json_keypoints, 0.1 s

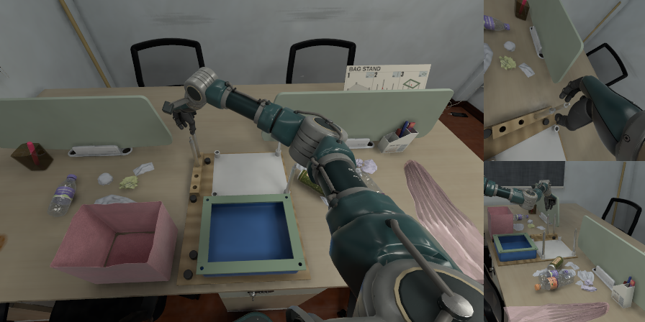R 714 -87 1000, 1 0 -100, 92 40 1, 33, tips 15 23 124, 24 71 125, 6 71 125, -10 40 66, -22 39 60. Base. Head -24 49. Camera 126 -35 1470, 60 -27 -76, -41 -91 0
{"arm": {"points": [713.1, -87.8, 1119.6, 689.6, -98.1, 999.3, 738.5, -76.7, 999.8], "thumb": [14.6, 22.5, 124.3], "index": [23.7, 70.8, 125.2], "middle": [6.0, 71.0, 125.1], "ring": [-10.3, 40.3, 65.8], "little": [-21.7, 39.0, 59.8]}, "base": [0.0, 0.0, 0.000], "head": [-0.419, 0.854]}

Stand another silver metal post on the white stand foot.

{"arm": {"points": [716.7, -86.5, 1094.8, 693.1, -96.8, 974.6, 742.0, -75.3, 975.0], "thumb": [14.8, 22.8, 124.3], "middle": [6.0, 70.4, 125.2], "ring": [-10.4, 40.4, 65.8], "little": [-21.4, 39.0, 59.8]}, "base": [0.0, -0.1, 0.000]}
